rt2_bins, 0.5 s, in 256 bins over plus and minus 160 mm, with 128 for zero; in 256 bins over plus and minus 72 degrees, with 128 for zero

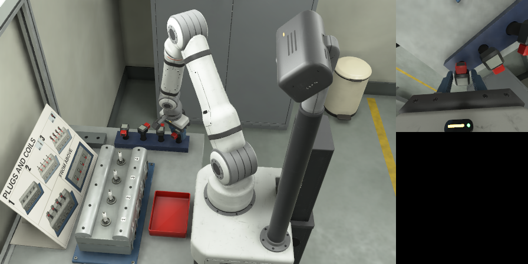R 261 -371 78, -12 -18 -98, 81 -58 0, 44. Base. Camera 131 856 1341, 3 -70 -71, -100 -7 2

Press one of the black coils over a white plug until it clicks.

0 128 128 128 128 128 128 255 128 128 128
